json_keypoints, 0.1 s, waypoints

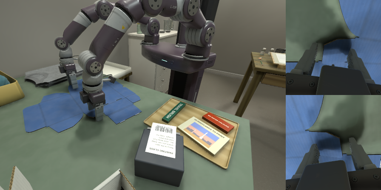R 594 -197 22, 3 16 -99, 9 -98 -16, 66. L 568 119 21, 5 -15 -99, 9 -98 16, 66. Base. Camera 664 596 379, -50 -70 -52, -82 57 2
{"right": {"points": [590.8, -215.8, 140.5, 589.9, -154.4, 28.8, 597.9, -239.3, 15.4]}, "left": {"points": [562.7, 137.3, 139.4, 572.0, 76.7, 27.7, 564.5, 161.2, 14.2]}, "base": [0.0, 0.0, 0.000]}

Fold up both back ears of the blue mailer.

{"right": {"points": [588.3, -188.1, 139.1, 587.8, -126.2, 27.5, 595.5, -211.1, 13.8]}, "left": {"points": [562.6, 131.1, 138.4, 571.7, 70.3, 26.7, 564.6, 154.9, 13.2]}}
